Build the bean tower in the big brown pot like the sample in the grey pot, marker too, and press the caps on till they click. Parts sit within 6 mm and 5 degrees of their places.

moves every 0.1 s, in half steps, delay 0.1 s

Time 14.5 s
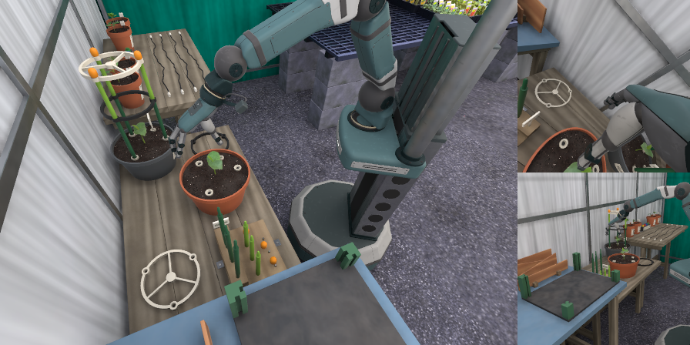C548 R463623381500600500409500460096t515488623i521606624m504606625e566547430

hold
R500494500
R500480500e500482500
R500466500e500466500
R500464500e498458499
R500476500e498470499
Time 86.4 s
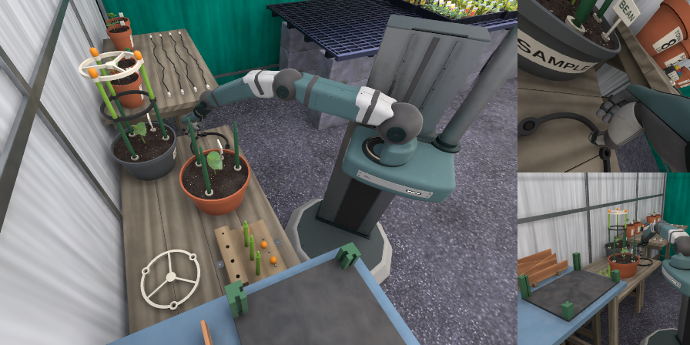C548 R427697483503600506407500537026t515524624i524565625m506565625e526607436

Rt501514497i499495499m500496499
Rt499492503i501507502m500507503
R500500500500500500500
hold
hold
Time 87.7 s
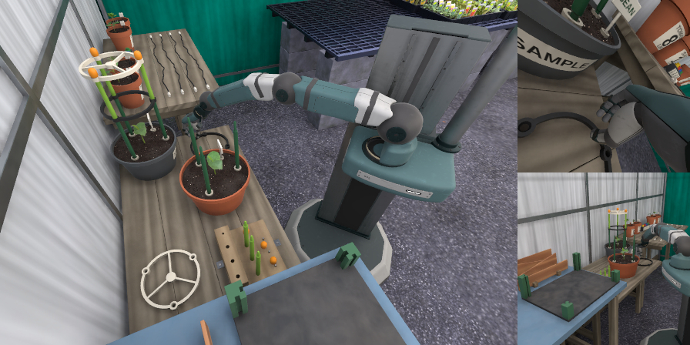C548 R427698484502600505408500539024t515527624i524566625m506566625e527611436

R504528508
R501520503
R500512500
hold
hold
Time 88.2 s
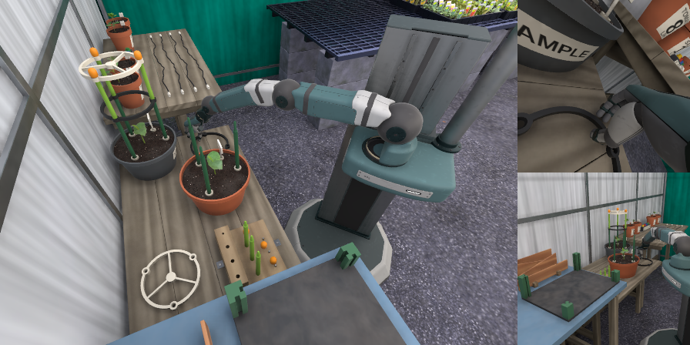C548 R428704485501600503410500543024t515527624i523566625m506566625e527617437

Rt500504500i500496500m500495500
hold
Rt500504500i500496500m500495500
Rt500504500i500496500m500495500
Rt500505500i500496500m500495500
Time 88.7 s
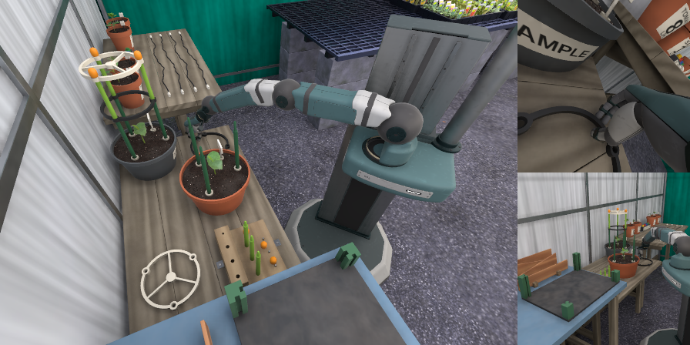C548 R428704485502600503410500543016t515530624i524562625m506561625e527616437

Rt500505500i500496500m500495500
Rt500506500i500495500m500494500
Rt500506500i500495500m500494500
Rt500507499i500495500
Rt500502499i500495500m500500499
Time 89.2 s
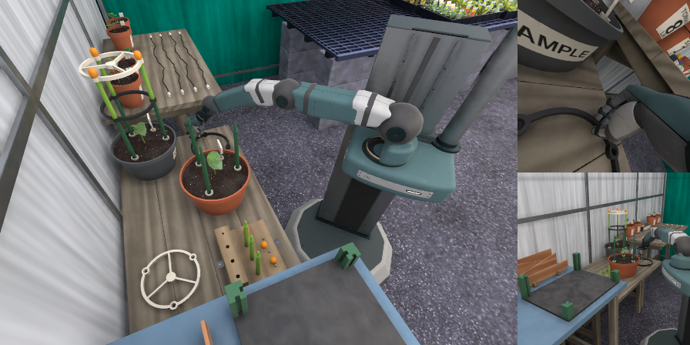C548 R428703485502600503410500543005t515534625i524555626m507554626e527616437

Rt501513496i499496498m499494497
Rt503529488i497489494m499486492
Rt506543477i495482491m498480488
Rt506545473i495480489m496479486
R501496498t506545473i494481490m495478486
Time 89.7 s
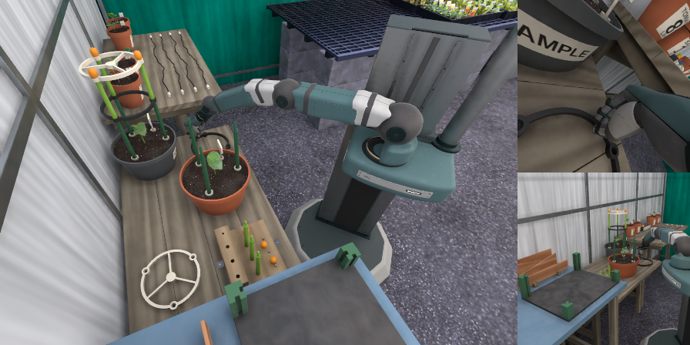C548 R428704485502600503410500543001t516536625i526553625m508553625e527616437

R504480498
R508462496
R512452493
R515442488
R519430479500498500500
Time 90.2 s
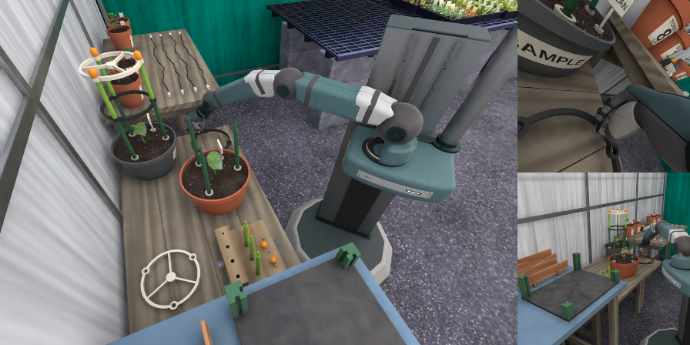C548 R430696484501600503410500543001t515537624i525553625m506553625e527607437

R521414468
R526406462498496499500
R525400459499496497500
R524398456499496497500
R523398455498496499500
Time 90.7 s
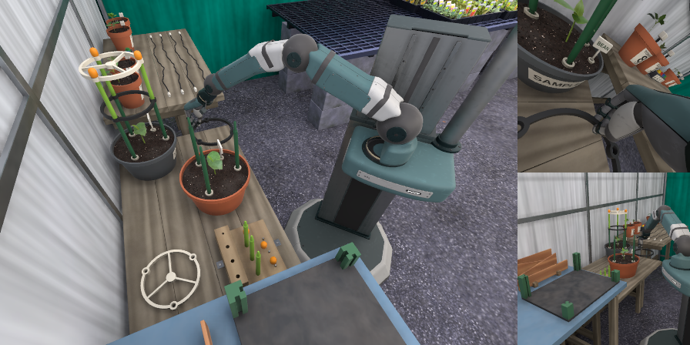C548 R436674476501600504408499540001t515537624i525553625m506553625e532581432

R521400454498494499500
R519400453499494497500
R519400450498494499500
R517400449498494499500
R516402448500492500500t507544474i494480489
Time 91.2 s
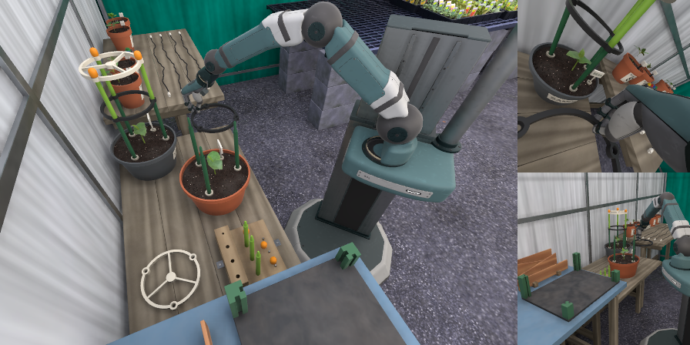C548 R441648464501600503407499536001t515537624i525553625m506553625e542560424

R513402444500492500500
R513404441498492499500
R512406438499492497500
R508410433499490497500
R507414428498488499500
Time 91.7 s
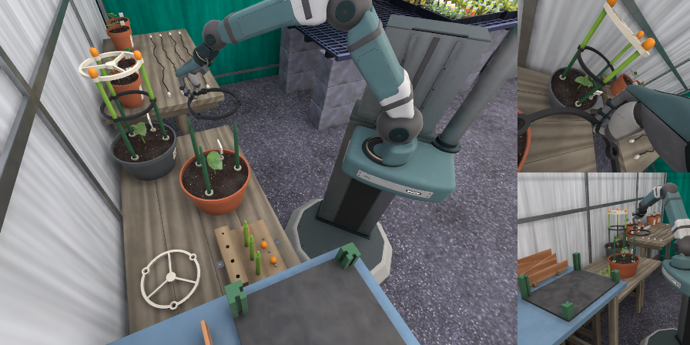C548 R445623449501600504404500529001t515537624i523553625m506552625e553547415

R504420421500488500500
R503430413500486500500
R497442404498484499500
R495464396498482499500
R491488391500480500500
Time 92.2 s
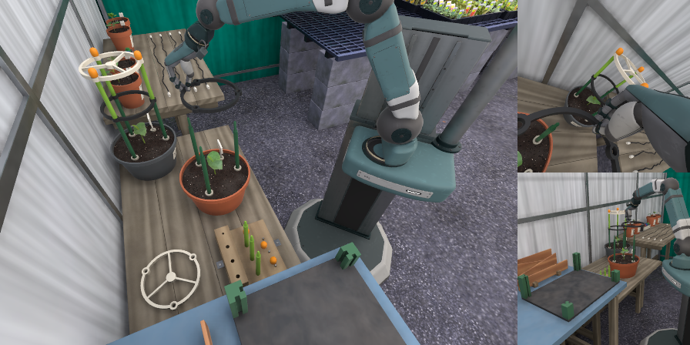C548 R446605428500600504401500517001t515537624i523553625m506552625e560541407

R491510395500482500500
R491528410498484499500
R494536433498488499500
R496536459
R500534478
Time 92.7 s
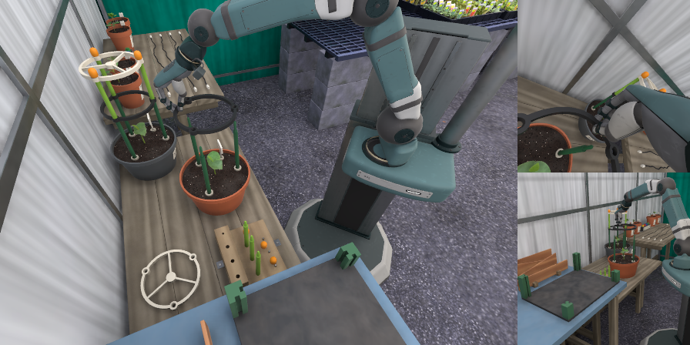C548 R444610407500600504400500503001t515537624i523553625m506552625e560540401

R501534491
R499528497
R500514500
R500504500
hold
